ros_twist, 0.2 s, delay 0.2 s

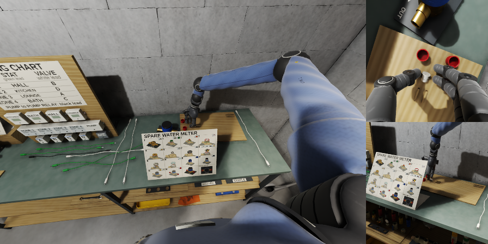R 818 -278 50, 5 16 -99, 100 7 6, 28, tips 0 -26 176, 15 24 178, -15 25 178. Base. Head -16 46. Camera 135 -29 825, 66 -19 -72, -28 -96 0

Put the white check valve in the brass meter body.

twist: {linear: {x: 0.001, y: 0.002, z: -0.016}, angular: {x: 0.00, y: 0.00, z: 0.00}}
gripper: {position: 0.028}
thumb: {thumb_x: 0.000, thumb_y: 0.000, thumb_z: 0.000}
index: {index_x: 0.000, index_y: 0.000, index_z: 0.000}
middle: {middle_x: 0.000, middle_y: 0.000, middle_z: 0.000}
cmd_vel: {linear: {x: 0.000, y: 0.000}, angular: {z: 0.00}}
head: {pan: 0.00, tilt: 0.00}
